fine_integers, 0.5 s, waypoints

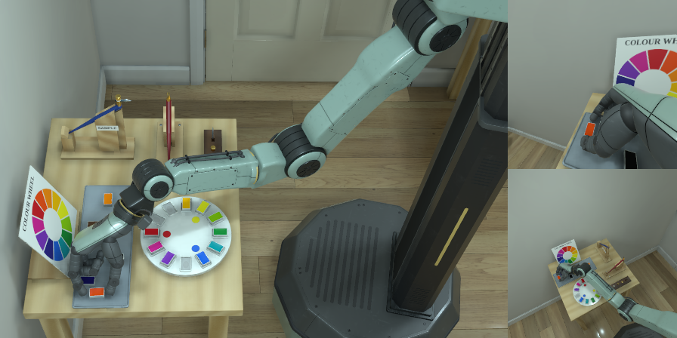R 651 495 25, -14 61 -78, 97 23 0, 21, tips 19 28 149, 20 84 150, 8 53 90, -13 48 80. Camera 279 1141 1460, 6 -58 -81, -98 -18 6
65105,49545,2452,-15903,-20009,-5531,2091,1946,2832,14867,1990,8401,15015,755,5264,8970,-1335,4835,7952

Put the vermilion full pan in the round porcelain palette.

65116,49554,2137,-15921,-20000,-5547,1316,1903,3450,14864,1990,7902,15014,743,5256,8971,-1333,4834,7962
